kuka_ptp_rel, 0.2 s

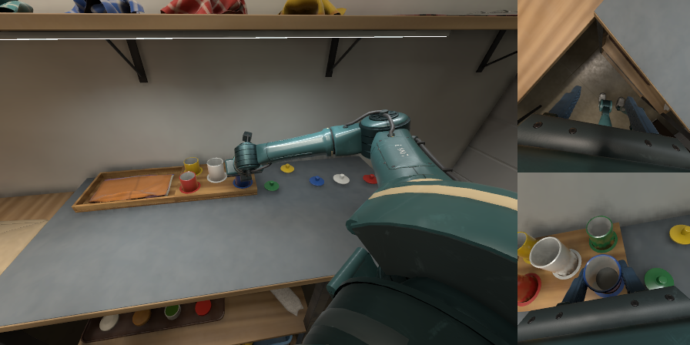R joints 87 64 -105 103 -142 65 87, 563 -400 69, 61 -35 -71, -49 -87 1, 53. L joints 78 59 -71 120 -98 97 59, 417 239 139, 14 0 -99, 0 -100 0, 80. Torso joints 401. Base. Head -42 36. Camera 95 -59 485, 60 -54 -59, -67 -74 0

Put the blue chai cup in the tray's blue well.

R: PTP_REL {A1 -0.30, A2 -0.10, A3 -0.05, A4 -0.20, A5 -0.26, A6 -0.23, A7 0.20}
R: GRIP(48.7)
